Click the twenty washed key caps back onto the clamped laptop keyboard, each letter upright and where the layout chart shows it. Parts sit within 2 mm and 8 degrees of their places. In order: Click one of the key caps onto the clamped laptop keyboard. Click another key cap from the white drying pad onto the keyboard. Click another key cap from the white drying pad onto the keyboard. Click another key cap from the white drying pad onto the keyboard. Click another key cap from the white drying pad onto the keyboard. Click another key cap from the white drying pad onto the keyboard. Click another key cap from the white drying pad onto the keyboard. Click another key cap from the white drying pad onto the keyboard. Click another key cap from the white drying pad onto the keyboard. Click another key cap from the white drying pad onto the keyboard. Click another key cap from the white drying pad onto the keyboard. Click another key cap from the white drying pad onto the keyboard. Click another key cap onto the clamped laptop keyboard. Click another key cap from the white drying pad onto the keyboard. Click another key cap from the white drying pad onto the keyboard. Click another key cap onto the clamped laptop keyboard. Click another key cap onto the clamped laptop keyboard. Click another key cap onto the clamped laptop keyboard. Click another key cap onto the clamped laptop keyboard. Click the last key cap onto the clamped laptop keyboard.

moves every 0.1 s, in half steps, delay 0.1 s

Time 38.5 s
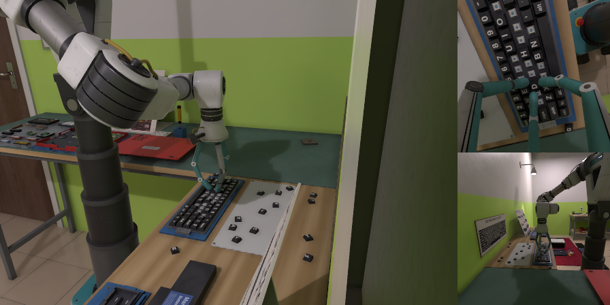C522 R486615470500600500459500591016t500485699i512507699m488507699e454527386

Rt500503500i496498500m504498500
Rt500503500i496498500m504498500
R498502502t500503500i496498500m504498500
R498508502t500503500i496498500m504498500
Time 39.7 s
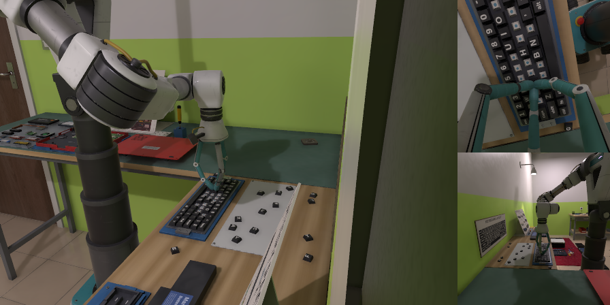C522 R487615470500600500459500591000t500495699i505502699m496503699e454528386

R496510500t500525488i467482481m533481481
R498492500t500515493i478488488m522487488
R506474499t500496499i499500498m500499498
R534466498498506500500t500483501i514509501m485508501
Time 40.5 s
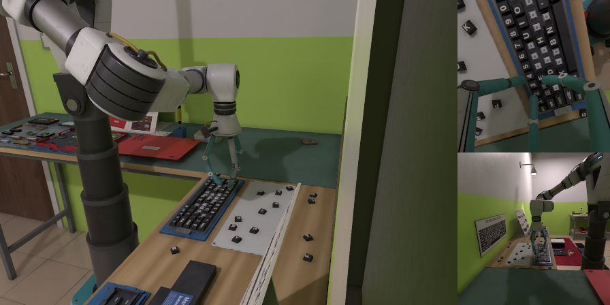C522 R498611469500600500466500594032t500477700i519511700m481511700e457525388

R624512493500522500500e537488544
R590520495500516498500
R558524497500510498500
R528518499500506498500
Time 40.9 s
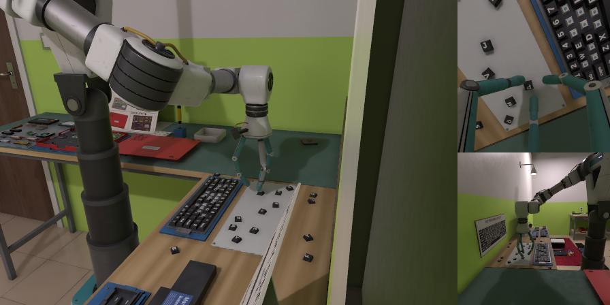C522 R517613468499600500477500597033t500477700i520511700m480512700e463523395

hold
hold
hold
hold
R498514502500496498500t500505500i495497500m505497500
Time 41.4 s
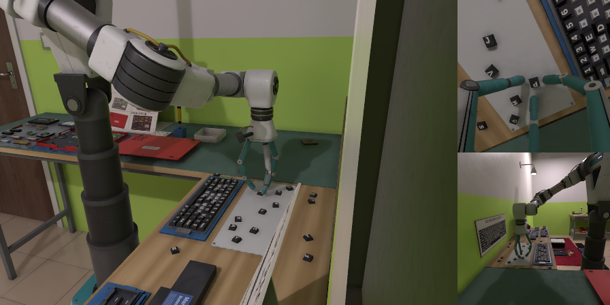C522 R519615467500600500479500598033t500477700i520511700m480512700e464524397

R498524504500494498500
R498524504t500505500i495497500m505497500
R500514504500496500500t500505500i495497500m505497500
Rt500501500i498499500m501499500
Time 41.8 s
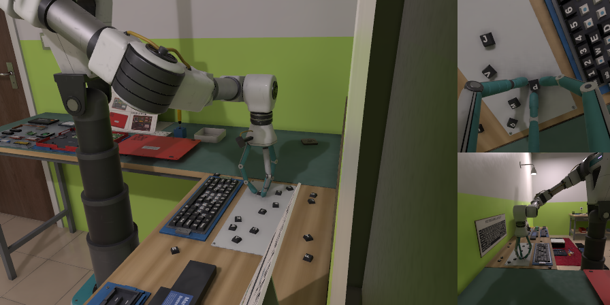C522 R520618468500600500477500597021t500483700i515508700m486508700e464525397

Rt500503499i494497499m504497499
Rt500504499m504498499
Rm504498499
R498502500t500503499i496498499m502499499
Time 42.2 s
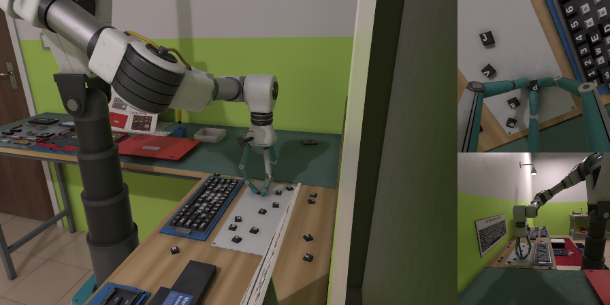C522 R520618468500600500476500597014t500486699i512507699m489506699e464525398

hold
R496494500498502500500
R494480499498504500500i497497499
R480466488500518500500
R460458472500538498500
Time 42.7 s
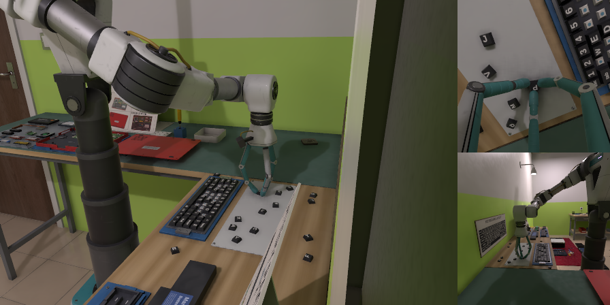C522 R519618467500600500476500597014t500486699i512507699m489506699e464525398

R434460453500562500500
R412466436500580500500
R399474425500594500500
R392484422500600500500e403518409
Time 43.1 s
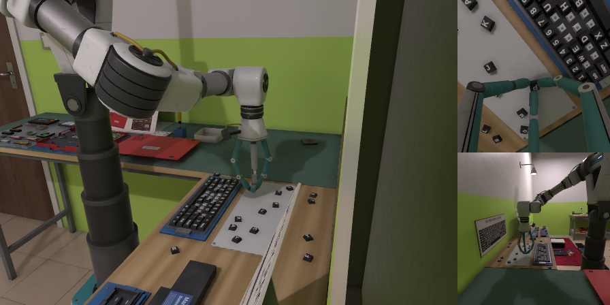C522 R511612461500600500504500600014t500486699i512507699m489506699e457525388

R390492420500604500500e395516414
R390496420500604502500
R395502426500600502500
R403512433500590502500
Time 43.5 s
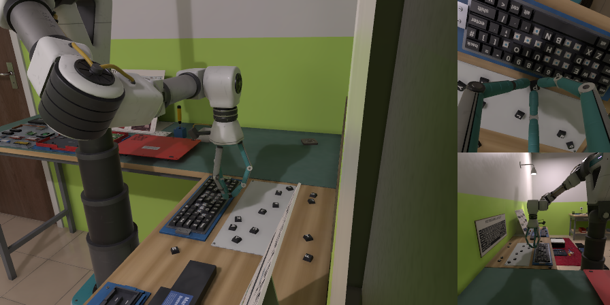C522 R494610449501600500556499583014t500486699i512507699m489506699e441528374

R425520448498572500500
R450526468498546500500
R474524483498526500500
Ri497496499
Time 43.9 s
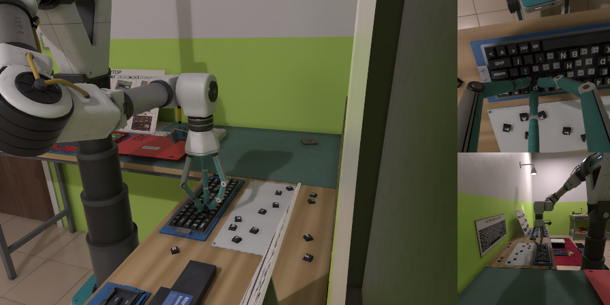C522 R481613439501600500585500552014t500486699i512507699m489506699e427531367

hold
hold
hold
Rt500502500i498497499m501499500
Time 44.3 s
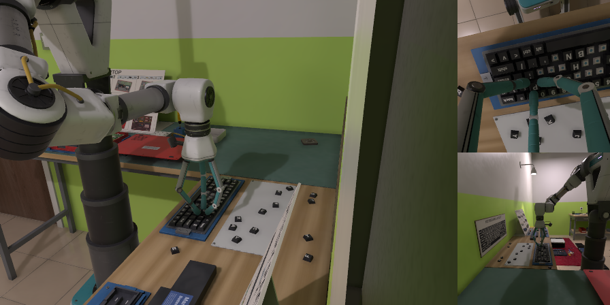C522 R480615438500600499588500548014t500486699i512506699m489506699e425532366

Rt500501500i499499500m501500500
Rt500499500i501500500m499500500
Ri501501500m499501500
Rt500498500i502501500m498501500
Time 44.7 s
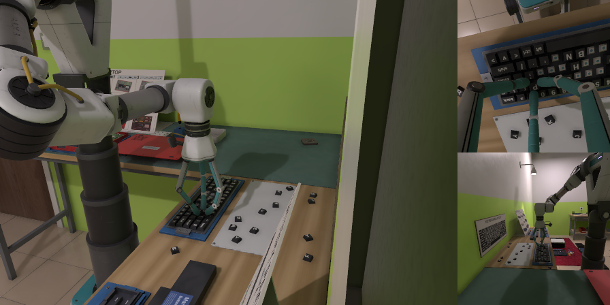C522 R480615438500600499588500548015t500485699i512506699m489506699e425532366

Rt500498500i502502500m497502500
Ri502501500
hold
R500496504t500504500i496498500m503498500
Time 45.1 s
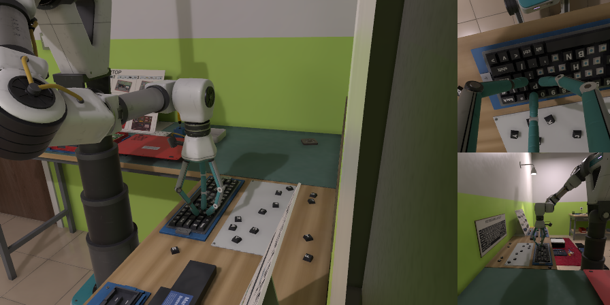C522 R480615438500600499588500548021t500483699i515508699m486508699e425532366

R500494504
R500492504t500504500i496498500
R500492504t500504500i496498500m503498500
Rt500504500i496498500m503498500
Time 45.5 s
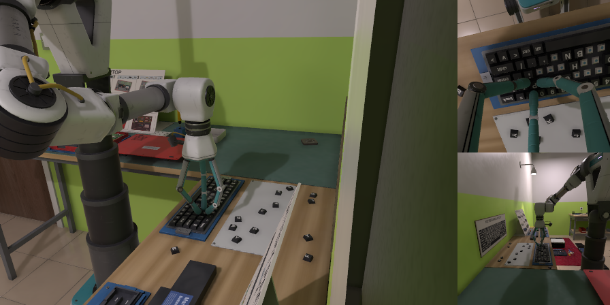C522 R480614438500600499588500548012t500487699i511506699m489506699e425531366

Rt500504500i496498500m503498500
R498502502t500504500i496498500m503498500
R498508502t500504500i496498500m503498500
R498514502t500504500i496498500m503498500
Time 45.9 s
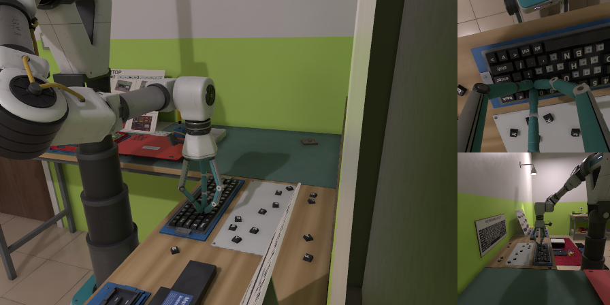C522 R480614438500600499588500548003t500492699i506503699m492504699e425531367

R498516502t500504500m504498501
R498518502m504498500
Rt500506498i492495497m507496497
Rt500517493i479488490m520489490
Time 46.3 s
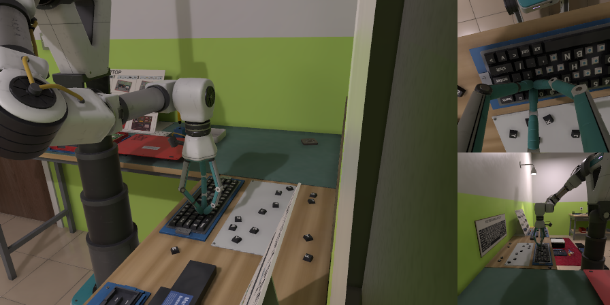C522 R480615438501600499588500548000t500493700i505503700m494503700e425532367

Rt500527488i468482482m531483483
Rt500528487i465480480m533482481
hold
R498510498t500526488i467481481m532482482
R500492498500498500500t500516492i478487488m521488488
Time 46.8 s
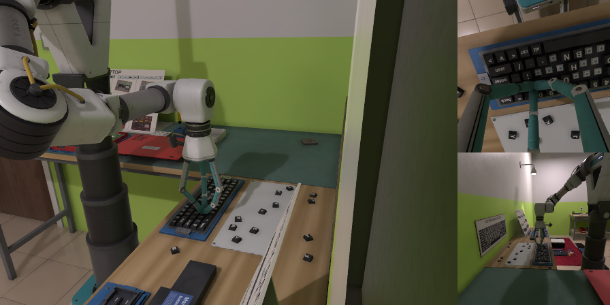C522 R480615439501600500588500548000t500496698i504502699m496502698e425532367

R510474497500496500500t500496498i499500497m501500497
R541470491500484500500t500483501i515508501m486508501
R575472487500472500500t500483502i516510501m485510502
R601490484500464500500i513508502
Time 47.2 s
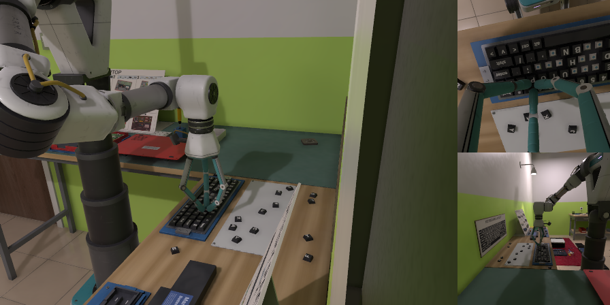C522 R483613438500600500585500552015t500484698i512506698m488506698e426531366

R609504483500460500500e563476519
R589514487500468500500
R559520491500478500500m499500500
R530516496
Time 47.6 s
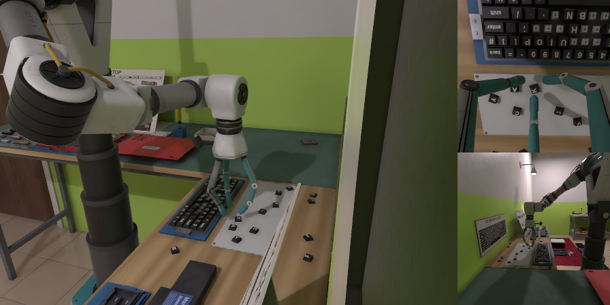C522 R499613435500600500574500568033t500477699i520511699m481512700e436527369

hold
R504502502500498498500
hold
hold
hold
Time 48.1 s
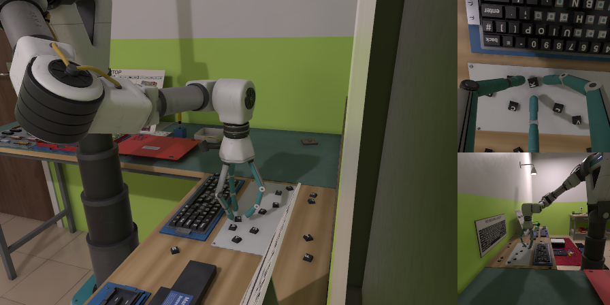C522 R502615434500600500571500570033t500477699i520511699m480512700e438528371

R498512500500498500500t500505500i495497500m505497500
R498522500t500510500i491495500m509495500
R498522500t500503499i496497499m505497499
R498512502t500501500i499500500m501499500
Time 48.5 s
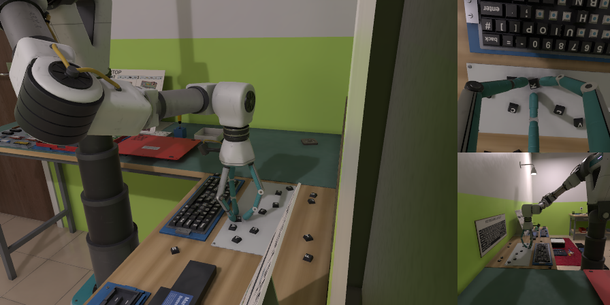C522 R502617434500600500571500571018t500485699i513508699m486508700e438528371

R498504502t500501500i499500500m501499500
Rt500504499i496498499m504498499
Rt500504499
Ri497498499
hold
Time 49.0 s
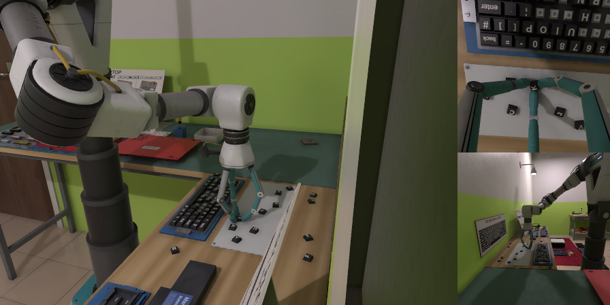C522 R502618434500600500571500571014t500486699i512507699m489507699e437529371

hold
R496486502498496500500
R491472507498488500500
R478460515500466500500
R461460525500440500500
R441466533500412500500
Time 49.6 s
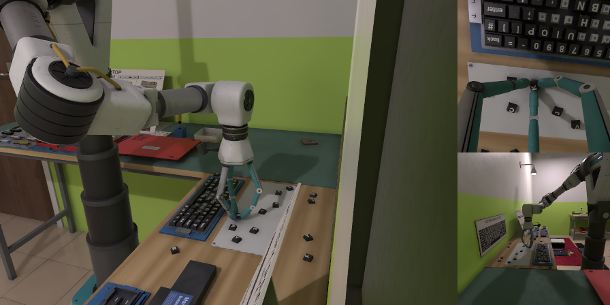C522 R501616435500600500566500575014t500486699i512507699m489507699e438527371

R429476543500392500500
R421484546500380500500e502470484
R419492548498376500500e505474487
R425500543498384502500
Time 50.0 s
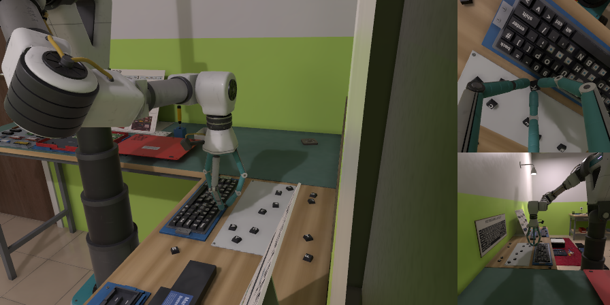C522 R491611440501600500519500598014t500486699i512507699m489507699e437524368

R432510540500400502500
R453518528500428502500
R470522518500456502500
R485518508
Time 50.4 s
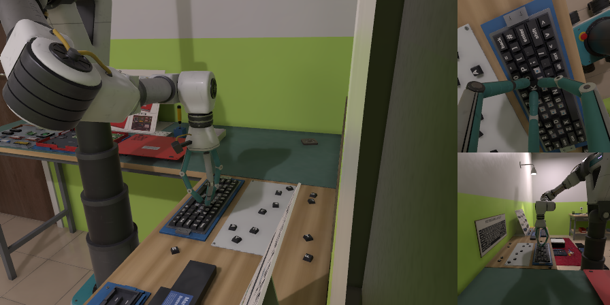C522 R480612446500600500463500593014t500486699i512507699m489507699e438522368

R495510505
hold
hold
hold
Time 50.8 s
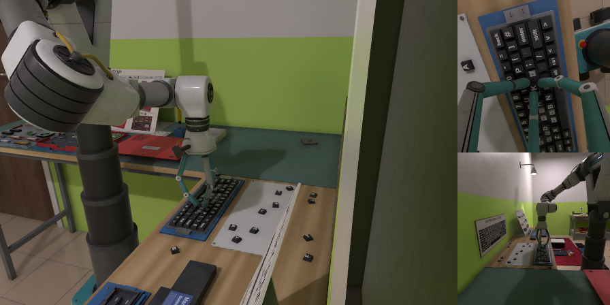C522 R479615447500600500454500589014t500486699i512507699m489506699e439522368

R498498502500500498500t500501500i499499500m501499500
Rt500499500i500500501m500500501
Ri501500500m499501500
Rt500498500i501501500m498501500
Rt500498500i502501499m498501499
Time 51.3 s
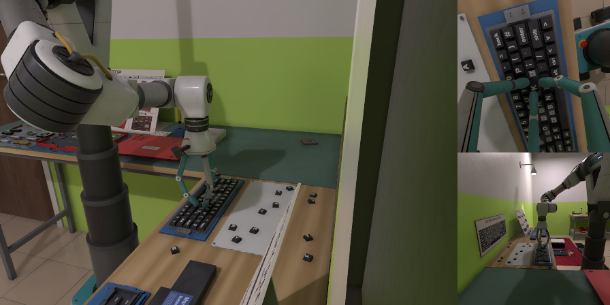C522 R479615447500600500454500589016t500485699i513508699m488507699e438523368

Rt500498500i502501500m497502500
Rt500498500i502501500
Ri502501501m498501501
R498496504t500503501i497498501m503498501
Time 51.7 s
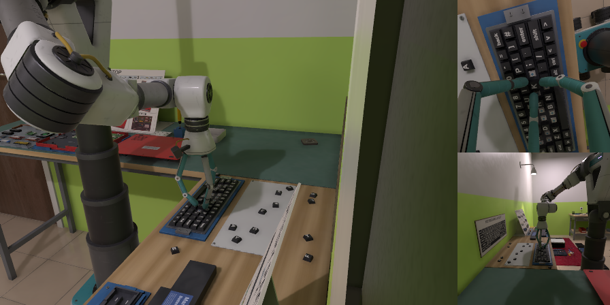C522 R479615447500600500454500589022t500482699i515509699m485509699e438523368

R496494504
R497492506t500504500i495497500m505497500
Rt500506500i495497500m505497500
Ri495497500m505497500
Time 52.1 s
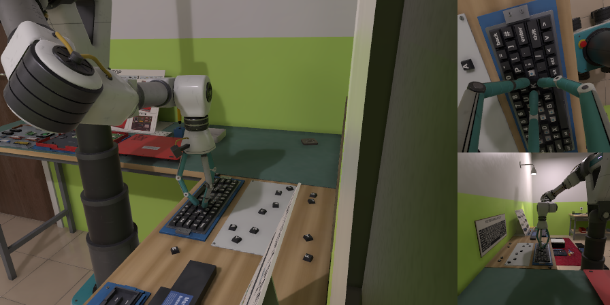C522 R478614447500600500454500589013t500486699i511507700m489506700e438522368

Rt500505500i495497500m505497500
R498502502t500505500i495497500m505497500
R498508502t500505500i496497500m505497500
R498514502t500501500i498498499m502499499
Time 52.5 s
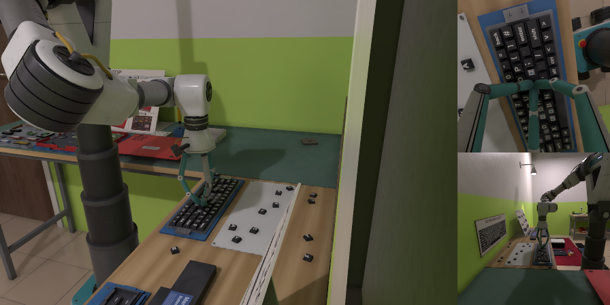C522 R478614448500600500454500589001t500493700i506503700m494503700e439522368

R498516502t500506498i492495497m508496497
R498520500t500510496i486493495m513493495
Rt500520492i474486488m525486488
Rt500528486i464480479m535480479
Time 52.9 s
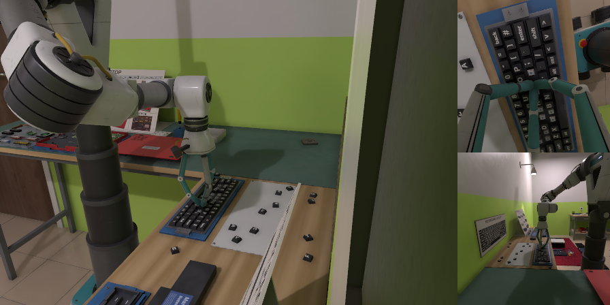C522 R478615448501600500454500589000t500494699i505502699m496502700e439523368

R498516500
Ri465481480m534480480
Rt500526488
R498510498i466481481m533481481
R500494496t500516493i477488488m522487488
R507476487t500496498i499500497m501500497
R537468457500502500500t500483501i514509501m485508501
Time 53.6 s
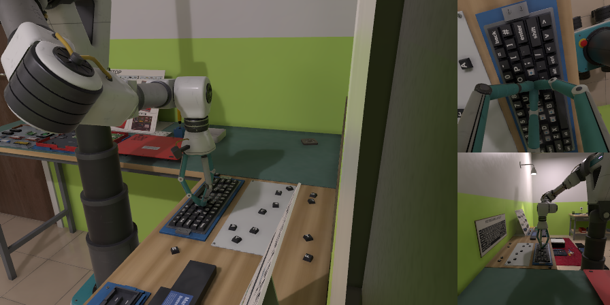C522 R479615448501600500454500589000t500496698i504502699m497502699e438523368

R569468423500504500500t500483502i515510501m484509501
R594486396t500488502i513508502
R601504387500504500500
R582518408500504500500
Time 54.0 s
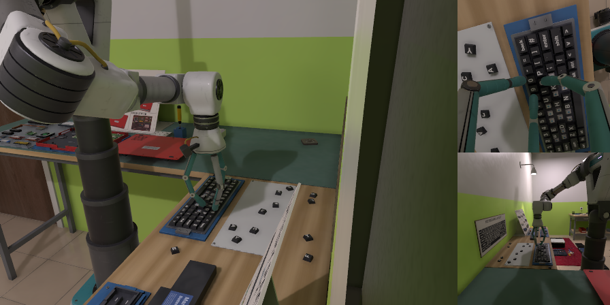C522 R487612438500600500456500590031t500478700i519511699m481511699e437518364

R555522437
R528516468
R513508488
hold
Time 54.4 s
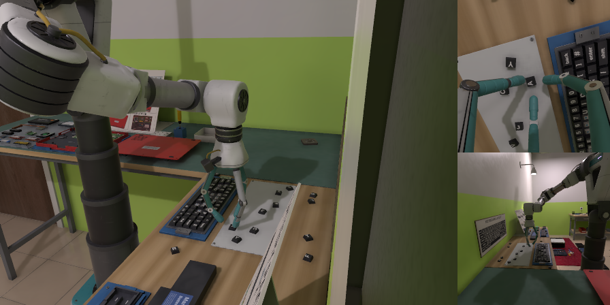C522 R497614426500600500457500590033t500477700i520512699m480511699e437515363

hold
hold
R498512502t500503500i498499500m502499500
R498522502t500508500i493496500m507496500
R498524502t500502499i497498499m503499499
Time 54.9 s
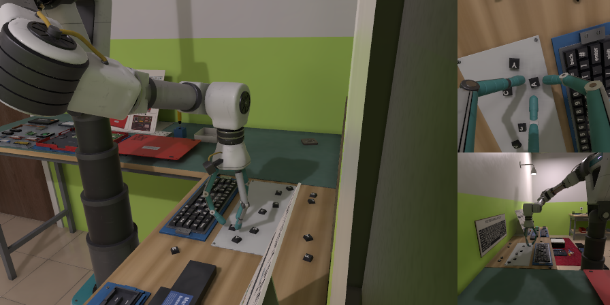C522 R499615425500600500457500590032t500478700i520512699m480511699e437515363

Rt500503499i495497499m505498499
Rt500504500i497498500m503498500
Rt500503501m502498501
Rt500503501i498498501m502498501
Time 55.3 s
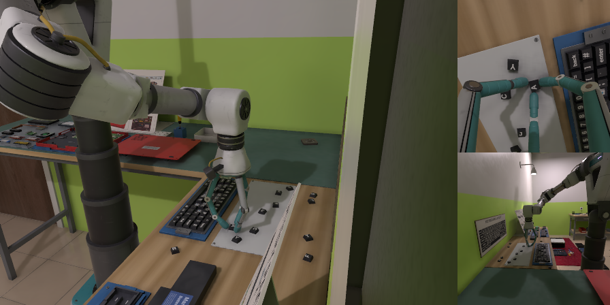C522 R499618425500600500457500590020t500483699i514508699m486509698e437517364

Rt500503499i496498499m503498499
Rm504498499
Rt500503499i496497499m504498499
R498492504
R497478506
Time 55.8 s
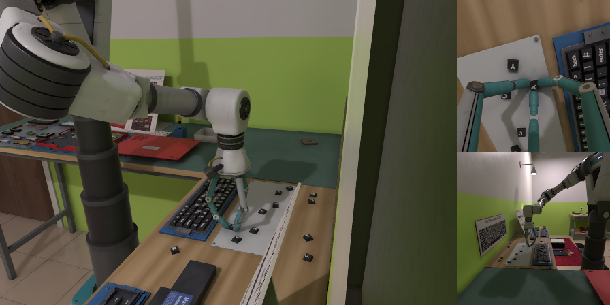C522 R499618425500600500457500590014t500486699i512507699m489506699e437517364

R495466525e510486499
R490458556e521490508
R485460590
R478464621
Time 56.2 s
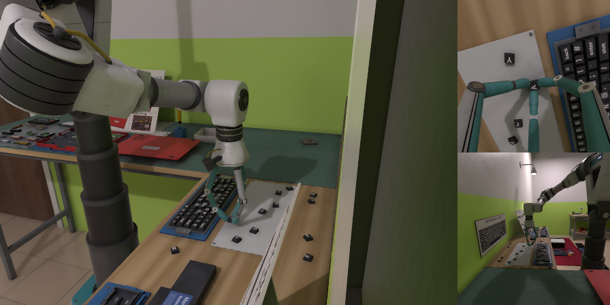C522 R498614429500600500457500590014t500486699i512507699m489506699e438515364

R476474638
R473484648500502500500
R473492650
R473496650
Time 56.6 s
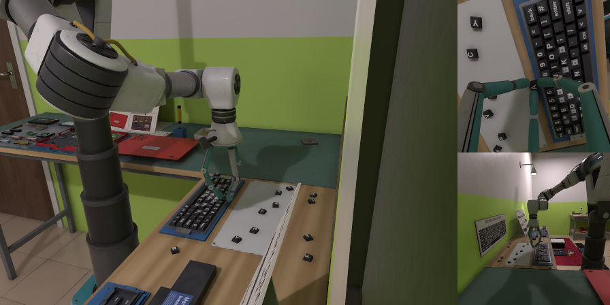C522 R494610451500600500458500591014t500486699i512507699m489506699e447519372

R474502642
R477512630500502500500
R482522603
R488526568
